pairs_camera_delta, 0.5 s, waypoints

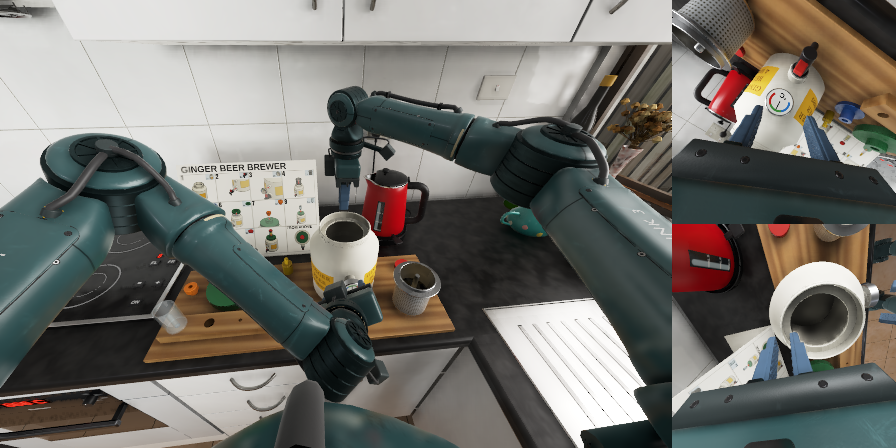R 18 -55 544, -2 75 66, 7 66 -75, 18. L 20 137 449, 8 -3 100, -92 37 9, 57. Base. Camera 534, 0 -79 -61

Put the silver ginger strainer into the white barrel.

R: position x=+78 y=+34 z=-43 rotation rx=-1.5 ry=+30.7 rz=+24.4 grip=+12 | L: position x=-77 y=-18 z=-31 rotation rx=-25.9 ry=+1.2 rz=+8.1 | base forward=+0 left=+0 turn_left=+0.0
